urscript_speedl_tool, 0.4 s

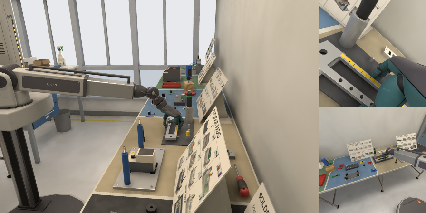R 60 558 1221, 0 100 0, 99 0 -11, 60, tips 15 9 122, 24 84 123, 6 85 123, -9 31 78, -18 32 71. Base. Camera 587, -1 34 94, 100 3 0

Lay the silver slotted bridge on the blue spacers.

speedl(in_tool([0.000, 0.000, 0.000, 0.00, 0.00, 0.00]), a=5)
rq_move(108)
set_thumb([0.000, 0.003, -0.001])
set_index([0.000, -0.004, 0.000])
set_middle([0.000, -0.014, 0.000])
set_ring([0.000, 0.000, 0.000])
set_little([0.000, 0.000, 0.000])
set_base([0.000, 0.000, 0.000])
